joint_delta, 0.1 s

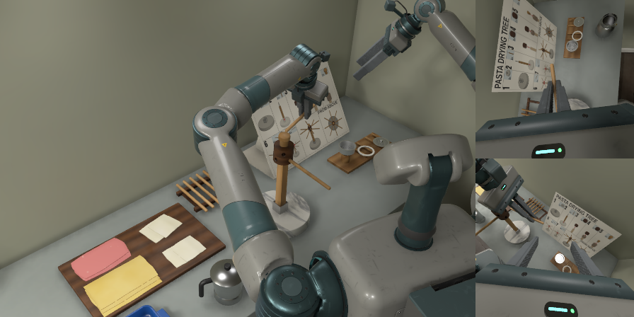R joints 98 47 -61 75 -79 91 -20, 733 -310 415, 37 49 -79, 80 -60 0, 85. L joints 104 4 -86 71 -93 77 12, 732 -134 296, 35 -26 -90, -82 -56 -16, 9. Torso joints 653. Base. Camera -448 525 1156, 74 -27 -61, -35 -94 -1

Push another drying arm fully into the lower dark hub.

L475514498592493478472491 B500500500
